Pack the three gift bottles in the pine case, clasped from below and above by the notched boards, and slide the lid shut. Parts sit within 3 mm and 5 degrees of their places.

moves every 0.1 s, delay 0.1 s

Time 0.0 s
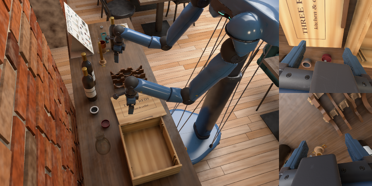C553 R461779544492600501478499402094e543740537 L485779437492600506516507401094e567742429

hold
R501500502500502500500 L500500502500497500500
R503500506500504500500 L499501506501493500500
R505500510501507500500 L499502510501488500500
R507500514501510500500 L498502512501485500495
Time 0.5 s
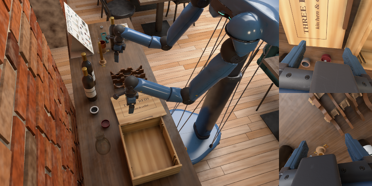C553 R461779546492600501474499403094e543740537 L485779439492599506523508403094e567742430

R508500517501512500500 L498502513502483500500
R508500518501513501500 L498502514502482500491
R508500518501513501500 L498502514502482500500
R509500518501513500500 L498502514502483500493
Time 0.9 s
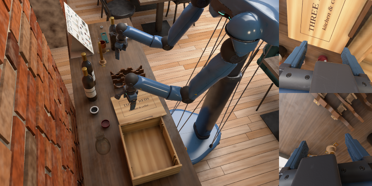C553 R465779553491600504457500410094e546741539 L484781445490599506547510413085e566742432

R509500518501514500500 L498502514502483500500
R509500519501514500500 L498502514502482500496
R509500519501513500500 L498502514502482499500
R509500518502513500500 L497502514502483500496
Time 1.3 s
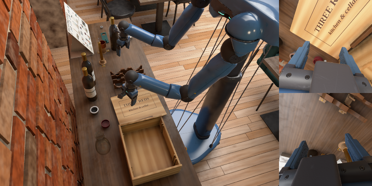C553 R468779561493599507439501421094e548742541 L483782451489599506569512429076e566741433

R509500518502514500500 L497502514502483500500
R509500518501514500497 L499503514502482500495
R510500518501513501500 L499502514502482500500
R510500518501513501500 L498502514502483500496
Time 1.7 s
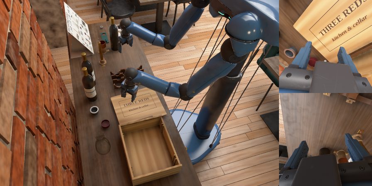C553 R472779569494599511424502435093e550742542 L482783457488599506586513451067e565741436

R510500518501513500500 L498502514502483500500
R509499518501514500500 L498502513502482500495
R509500518502514500500 L498502514502482500500
R510500518502513500500 L498502514503482500496
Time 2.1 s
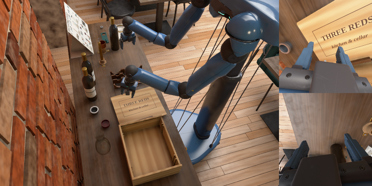C553 R476779577496599513412502453091e552743544 L480784463486599505596515476058e564740438

R510500517501513501500 L499502514503483500500
R510499517501514501500 L499502513502483500496
R511499518501514500500 L499502513502482500500
R511499518501513500500 L498502514502482500495
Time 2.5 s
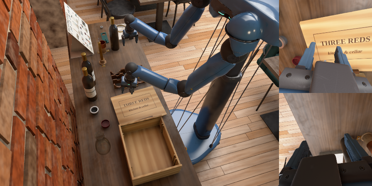C553 R481779585498599516404502472091e553743546 L480785469485599504599515503050e563739440

R510500518502513500500 L498502513502483500500
R510500517502514501500 L499502513502483500496
R510499517501513501500 L499502513502482500500
R511499517501513500500 L499502513502482500496
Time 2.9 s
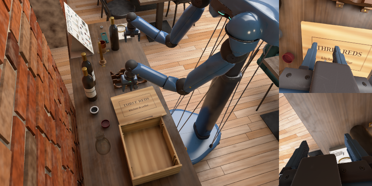C553 R485780593500598518400502492091e554743548 L479786475484599503594514530041e562738443

R510499515501512500500 L499502514502483500500
R508500513501510500500 L499502513502483500495
R507500511501508500500 L499501513503482500500
R505499508501507501500 L499502513503482500497
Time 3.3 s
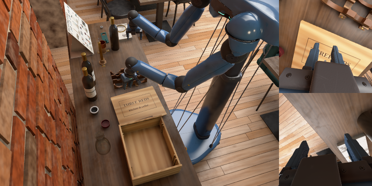C553 R489779600503598519400502509091e554743550 L478787481483599502583513555032e560737446

R503499505 L499502513502483500500
L499502513502483500500
L499502513502482501500
L500502513502482501500
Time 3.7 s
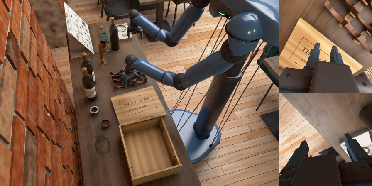C553 R490779602503598519401501514091e555743551 L478788487483599501565511575029e559735449

L500502513502483500500
L499502513502483500500
L499503513502482500500
R500500500500501500500 L500503513503482500500
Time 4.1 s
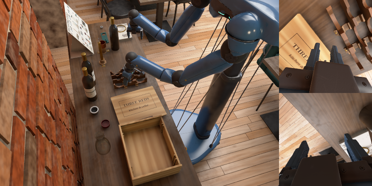C553 R490779602503598519401501514091e555743551 L477789493482598499542509590029e557733453

L500503512502483501500
L500502512502483501500
L500502512503482500500
L501502512503482500500
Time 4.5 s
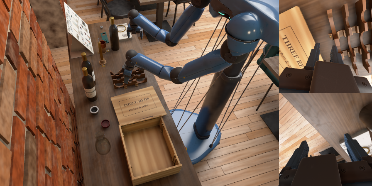C553 R490779602503598519401501515091e554743551 L477791498482598497516506599029e555731457

L500502512502483500500
L500503512502483500500
L501505511502483501500
L501507510502484501500
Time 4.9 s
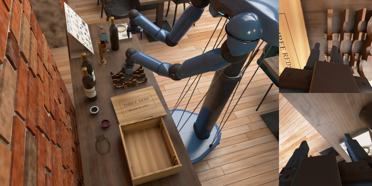C553 R490779602503598519401501515091e554743551 L477792503483598496489502599029e553727460

L500510508502488500500
L500513506502492500500
L501511503501495500500
L500504501
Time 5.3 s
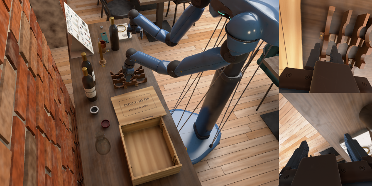C553 R490779602503598519401501515091e554743551 L477797507484599495472500596029e551724463

hold
hold
L500507499
L500515499
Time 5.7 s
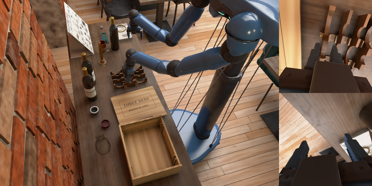C553 R490779602503598519401501515091e554743551 L477798507484599495472500596029e551724464

L500516499
L500514500500501500500
L499511500
L500508500
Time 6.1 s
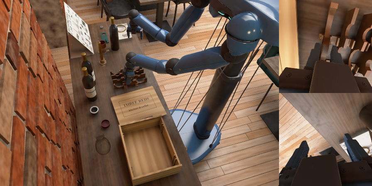C553 R490779602503598519401501515091e554743551 L477805506484599495473500596029e549722465

L501504499
L500501500
L500500500
L500499500500500500471
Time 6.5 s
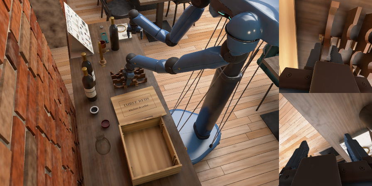C553 R490779602503598519401501515091e554743551 L477807506484599495473500596029e548720466

hold
hold
hold
hold
hold
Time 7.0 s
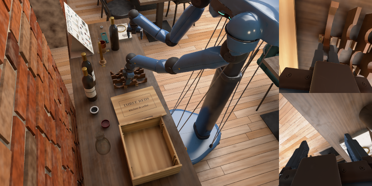C553 R490779602503598519401501515091e554743551 L477807506484599495473500596014e548720466

L500499500
L500495500
L500489500
L500484500
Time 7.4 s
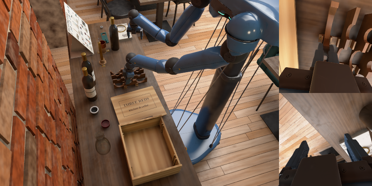C553 R490779602503598519401501515091e554743551 L477805506484599495473500596013e548721466

L501482500
L501483500
L500486499
L500492499
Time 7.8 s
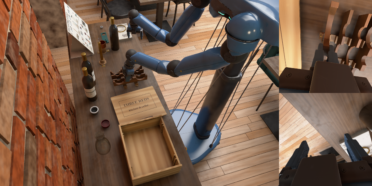C553 R490779602503598519401501515091e554743551 L477798506484599496473500596013e550724464

hold
hold
L500491495
L500482487
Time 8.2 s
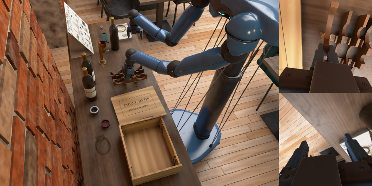C553 R490779602503598519401501515091e554743551 L477796506484599495473500596013e551724463

L501481472
R501499499 L503484459
L504486451
L505488448499500499500
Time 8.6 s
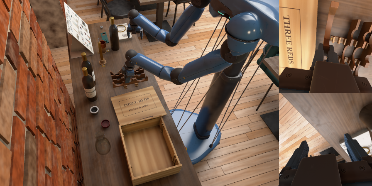C553 R490779602503598519401501515091e554743551 L478788492483599496473499596013e555731456

L506489448
L506488449
L507488449
L507488449
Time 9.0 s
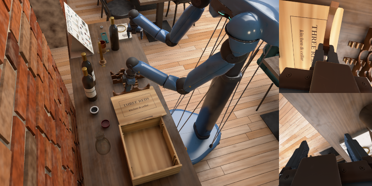C553 R490779601503598519401501515091e555743551 L480783470484599496473500596013e562738444

L508488449
L508488449
L509489449
L510489449
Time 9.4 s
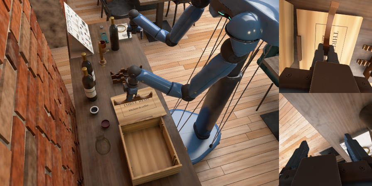C553 R490779601503598519401501515091e555743551 L484778448484599495473500596013e568742435

L510490449
L511492448500499501500
L512494449
L512495449499500501500
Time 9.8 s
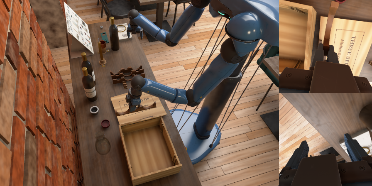C553 R490779601503598519401501515091e555743551 L489774425483598496472499596013e573744428

L512496448
L514498449
L515499449499499501500
L515500449498499501500
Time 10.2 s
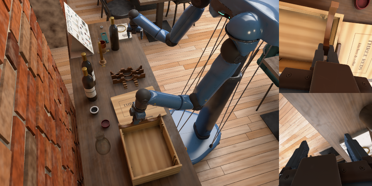C553 R490779601503598519401501515091e555743551 L495772403482598495472499596013e577745423

L516501450
L517501451
L519500451
L519499450
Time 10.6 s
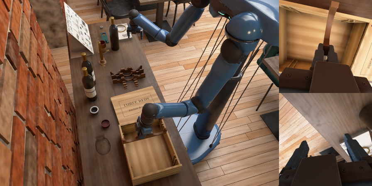C553 R490779601503598519401501515091e555743551 L503773381481598494472500596013e580746418

L519498451
L519497452500500499500
L518501458500500498500
L515508467
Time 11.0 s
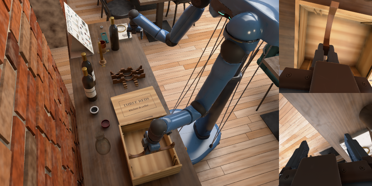C553 R490779601503598519401501515091e555743551 L512772360482598495472500596013e580745411

L509514481
L503516494
L501510500
hold
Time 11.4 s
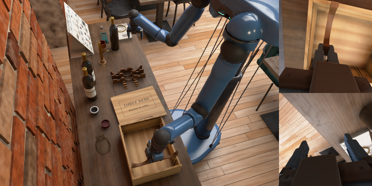C553 R490779601503598519401501515091e555743551 L515778353483598494472501596013e581744408

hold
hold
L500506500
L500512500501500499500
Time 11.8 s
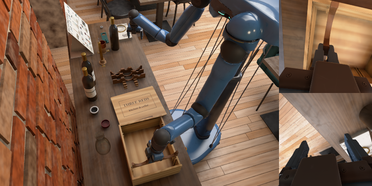C553 R490779601503598519401501515091e555743551 L515778353483598494472501596013e581744408

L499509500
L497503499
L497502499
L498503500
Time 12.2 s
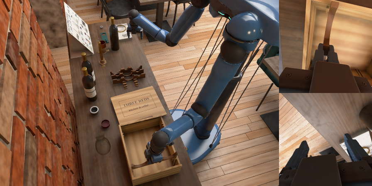C553 R490779601503598519401501515091e555743551 L514782352484599495472500596013e581744408

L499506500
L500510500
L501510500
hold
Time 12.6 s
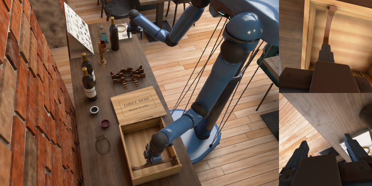C553 R490779602503598519401501515091e555743551 L514785352484599495472500596000e581744408

L500501500
hold
hold
L500507500
L500516500
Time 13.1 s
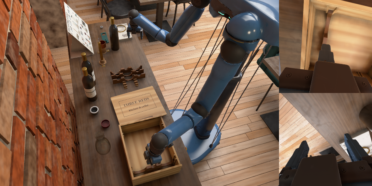C553 R490779601503598519401501515091e555743551 L514786352484599495472500596000e581744408

L501522500
L501525500
L500522500
L500516500
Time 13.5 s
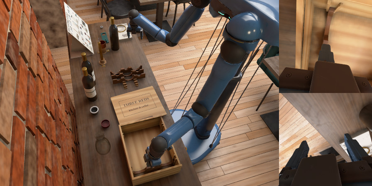C553 R490779601503598519401501515091e555743551 L514796352484599495472500596000e582745409

L500511500
L500508500
L500507500
L500507500
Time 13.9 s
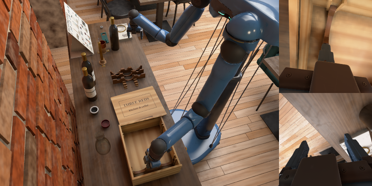C553 R490779601503598519401501515091e555743551 L514801352484599495472500596000e582745409

L500505500
hold
hold
hold
L500491500
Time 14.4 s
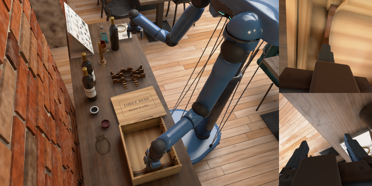C553 R490779602503598519401501515091e555743551 L514802352484599495472500596000e582745409

L500479500
L500468501
L498463505500499501510
L488467517500494505500
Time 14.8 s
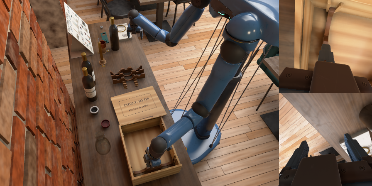C553 R490779601503598519401501515091e555743551 L514794352484599495472500596000e582745409

L479475530501489508521
L475481537501487509500
L474483539501487510527
L474485539501487511500
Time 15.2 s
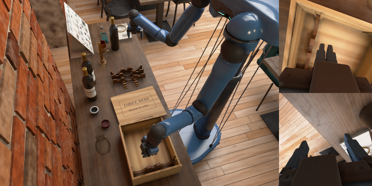C553 R490779601503598519401501515091e555743551 L506782363475596492459497591014e583746414

L475486537501487511500
L478487534501489510500
L482488530501491508500
L486490523501492506500
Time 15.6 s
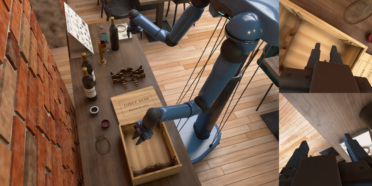C553 R490779601503598519401501515091e555743551 L495776380462592487444488582027e586747420

L490493516501494505500
L495497508
hold
hold
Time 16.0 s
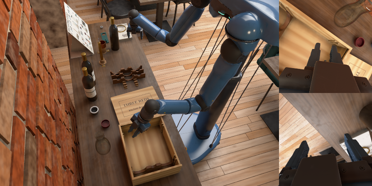C553 R490779602503598519401501515091e555743551 L490773387457589484438484576027e587747422

hold
hold
hold
B501495496
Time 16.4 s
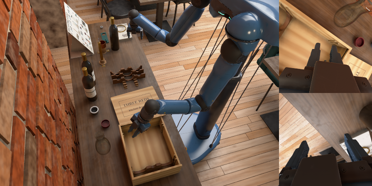C553 R490779601503598519401501515091e555743551 L490773387457589484438484577027e587747422

B502485488
B503475480
B503466472
B504458465
